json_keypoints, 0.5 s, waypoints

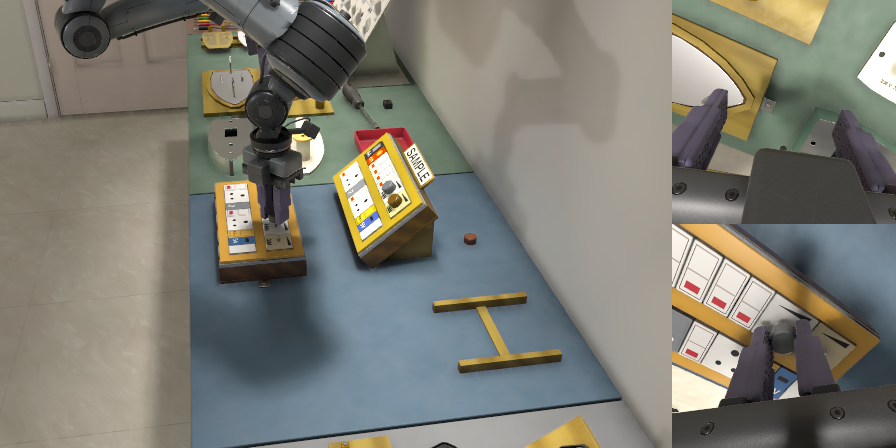R 234 -196 78, 0 0 -100, 66 -75 0, 22. L 292 357 151, 10 14 -99, 14 -98 -12, 94. Base. Camera 80 -1340 789, 19 82 -54, 97 -23 0
{"right": {"points": [234.2, -196.7, 197.9, 220.4, -180.7, 77.9, 248.4, -212.2, 77.9]}, "left": {"points": [280.6, 340.1, 269.6, 300.1, 300.8, 144.3, 284.7, 412.4, 158.4]}, "base": [0.0, 0.0, 0.000]}

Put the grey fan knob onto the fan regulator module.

{"right": {"points": [234.3, -196.9, 187.3, 224.6, -185.5, 67.3, 244.4, -207.8, 67.3]}}
